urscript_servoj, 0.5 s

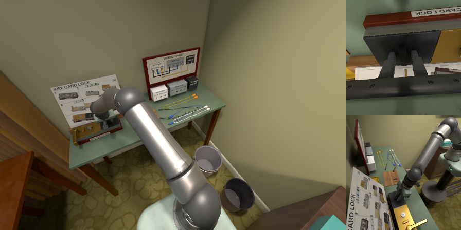R joints -12 57 14 72 -38 33 47, 737 224 856, 42 0 -91, 0 100 0, 30. Torso joints 519. Camera 4 112 1532, 62 -32 -72, -47 -88 0
servoj([-0.2140, 0.9937, 0.2514, 1.2582, -0.6656, 0.5731, 0.8204])
rq_move(185)
set_torso([0.519])

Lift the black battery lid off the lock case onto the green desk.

servoj([-0.2121, 0.9856, 0.2540, 1.2613, -0.6630, 0.5777, 0.8171])
rq_move(255)
